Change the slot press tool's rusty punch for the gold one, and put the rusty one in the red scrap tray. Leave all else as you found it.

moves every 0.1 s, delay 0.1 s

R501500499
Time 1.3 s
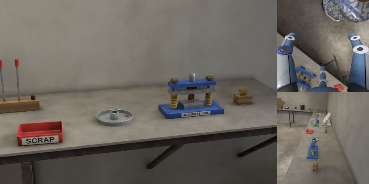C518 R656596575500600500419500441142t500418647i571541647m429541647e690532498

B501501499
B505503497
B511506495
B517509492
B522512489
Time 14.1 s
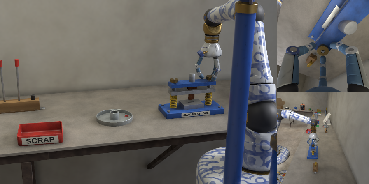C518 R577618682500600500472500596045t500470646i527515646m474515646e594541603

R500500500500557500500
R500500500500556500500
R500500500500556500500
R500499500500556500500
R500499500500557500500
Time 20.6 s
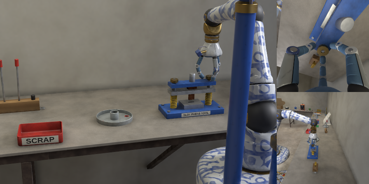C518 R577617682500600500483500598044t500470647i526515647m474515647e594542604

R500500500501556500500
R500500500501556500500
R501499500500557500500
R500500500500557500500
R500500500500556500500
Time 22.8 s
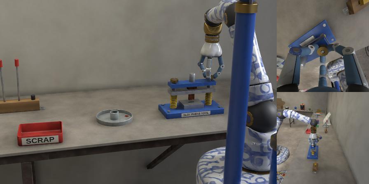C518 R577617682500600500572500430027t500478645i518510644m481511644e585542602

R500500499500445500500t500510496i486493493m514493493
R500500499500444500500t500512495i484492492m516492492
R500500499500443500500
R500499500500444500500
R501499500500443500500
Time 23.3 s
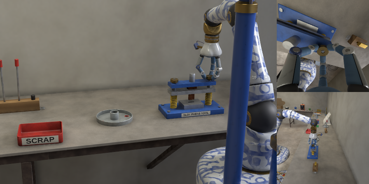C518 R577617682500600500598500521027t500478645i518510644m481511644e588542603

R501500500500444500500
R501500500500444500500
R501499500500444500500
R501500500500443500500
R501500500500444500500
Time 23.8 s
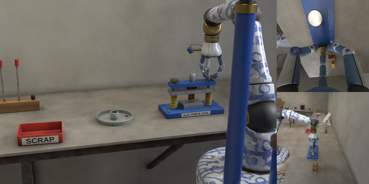C518 R577617682500600500531500595027t500478645i518510645m481511644e591542603

R501500500500444500500
R501500500500444500500
R501500500500443500500
R501500501500443500500
R500500501500444500500
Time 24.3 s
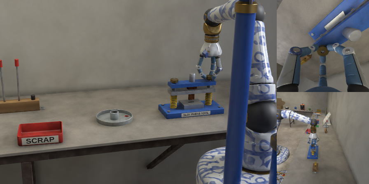C518 R577617682500600500433500574026t500479645i518510645m481511644e595541603

R500500501500443500500
R500500501500443500500
R500500501500444500500
R500500501500444500500
R500500501500444500500
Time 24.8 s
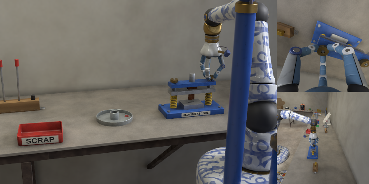C518 R577617682500600500402500480026t500479645i518510645m481511644e598542604

R500500500500444500500
R500500500500446500500e511502503
R500500500500456500500
R500500500500469500500t500508496i487494494m512493494
R499500500500484500500t500503499i496498498m504498498
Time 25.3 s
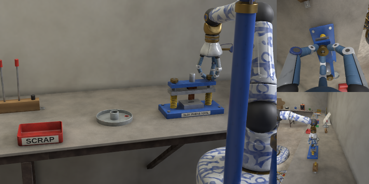C518 R578617682500600500461500408026t500479645i518511645m481511644e603542605

Rt500499500i501500500m500501500
Rt500499500m499501500
R500500500500501500500t500498500i501501500m499501500
R500500500500510500500t500498500i501501500m498501500
R500500500500522500500t500497500i502502500m497501500
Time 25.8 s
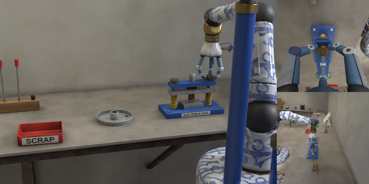C518 R577617682500600500472500404031t500476645i520511645m479512645e603543606

R500500500500537500500t500498500m498501500
R500500500500550500500
R500500500500556500500t500499500i502501500
R500499500500556500500t500498501i503501501m498501501
R500499500500556500500t500497501i503502501m497502501
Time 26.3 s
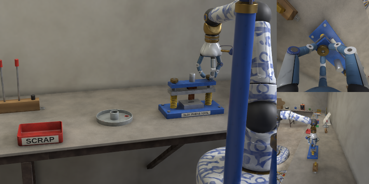C518 R577617682500600500411500454037t500473645i523513645m477513645e600542605

R500500500500556500500t500497501i503502501
R500500500500556500500i502501501m498501501
R500500500500556500500
R500500500500557500500
R500500500500556500500
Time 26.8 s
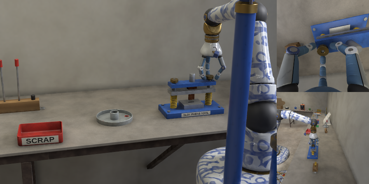C518 R577617682500600500415500553044t500470646i526515647m474515646e597542604

R500499500500556500500
R500499500500557500500
R500500500500557500500
R500500500501556500500
R500500500501556500500
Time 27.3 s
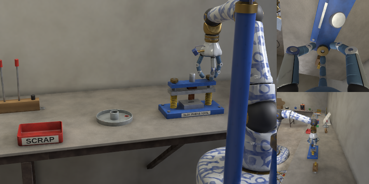C518 R577617682500600500503500600044t500470646i526515647m474515646e593542603

R500499500500556500500
R500500500500557500500
R500500500500557500500
R500500499500556500500
R501500500500556500500
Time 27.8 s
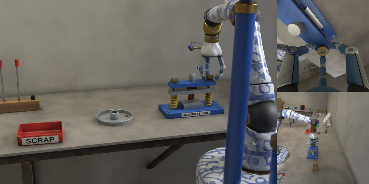C518 R577617682500600500588500547044t500470646i526515647m474515646e590542603

R500500500500556500500
R500499500500556500500t500502500i497499500m502499500
R500500500501557500500t500501500i497498499
R500500500500554500500t500507498i490495497m509495497
R500500500500543500500t500500501i499500500m500500501
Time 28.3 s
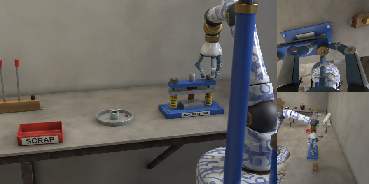C518 R577617682500600500585500448040t500472646i524514646m476514646e586542602

R500500500500531500500t500504499i494497498m505497498
R500500500500516500500t500508497i490494496m510494496
R500500500500505500500t500516494i482489491m519489491
hold
Ri484491492
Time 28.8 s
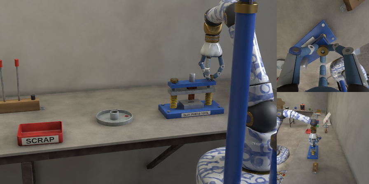C518 R577617682500600500559500420027t500478645i518510644m481511645e584542602

hold
Rm516491492
R500499500500498500500
R500499500500490500500
R500499500500478500500
R500499500500463500500
R500499500500451500500
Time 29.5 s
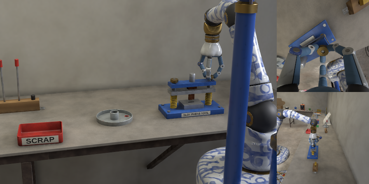C518 R577617682500600500572500430027t500478645i518511645m481511645e585542602

R500499500500445500500
R500499500500443500500
R500499500500443500500
R500499499500444500500
R501499499500444500500m518493492
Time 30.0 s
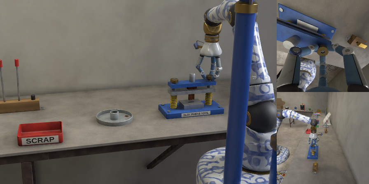C518 R577617682500600500598500521027t500478645i517511645m481510645e588542603

R500499500500443500500
R500499500500443500500
R501500500500444500500
R501500500500444500500
R500499500500444500500
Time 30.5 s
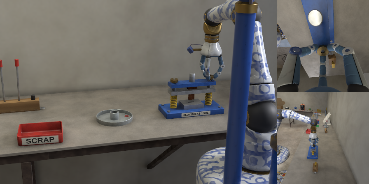C518 R577617682500600500531500595027t500478645i518511645m481511645e592541603

R500499500500443500500
R500500500500443500500
R501500500500443500500
R500500500500444500500
R500499500500444500500
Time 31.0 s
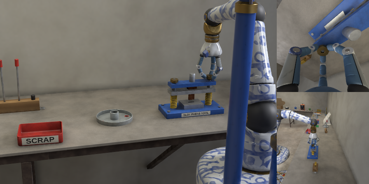C518 R577617682500600500433500574027t500478645i518510645m482511645e595541603

R500499500500444500500
R500500500500444500500
R500500500500444499500
R500499500500444499500
R500498500500444500500
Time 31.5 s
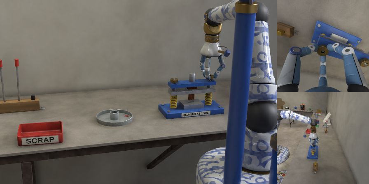C518 R577617682500600500402500480027t500478645i518510645m482511645e598542604

R500498500500443500500
R500498500500445500500
R500498500500457500500
R501499500500470500500
R500499500500484500500t500511495i483492491
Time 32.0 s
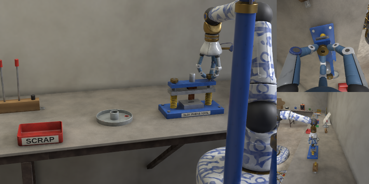C518 R577616682500600500461500408027t500478645i518510645m482511645e602542605

hold
hold
R500500499500500500500
hold
R500498500
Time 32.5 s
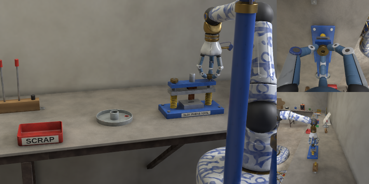C518 R577616682500600500475500403027t500478645i518511645m482511645e602542605

R500493500
R500488500
R500481500
R501477499500502500500
R506481492500510500500
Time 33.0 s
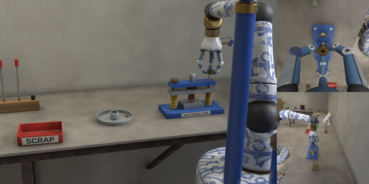C518 R577610682500600500475500403027t500478645i518511645m482511645e602542605

R513489484500520500500
R520498475500531500500
R523507470499540500500
R523514470499546500500
R522520474500548500500i482492491m516491491
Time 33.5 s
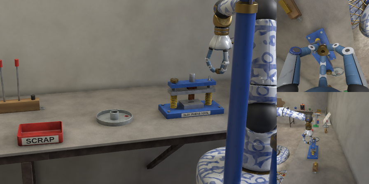C518 R586608671500600500430500429027t500478645i518511645m482511645e602537593

R519524477500549500500
R516527480499549500500
R513530483499549500500
R512532486500550500500
R509534488500549500500
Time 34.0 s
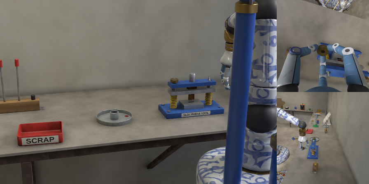C518 R595623660500600500401500512027t500478645i518511645m481511645e601534583

R507537490500549500500
R506540493499548500500
R505540495500546500500
R503537497500538500500
R501530498500529500500
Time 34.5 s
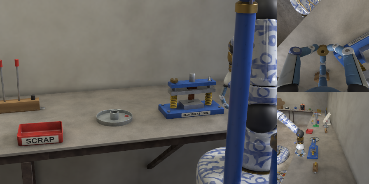C518 R599644656500600500446500584027t500478645i518511645m481511645e602535587

R500521499500516500500
R500514499500506500500t500508497i487494494m513494494e504503508
Rt500503499i495498498m505498498
R500501500500500500500t500499500i501500500m499500500
Rt500499500i501501500m499500500
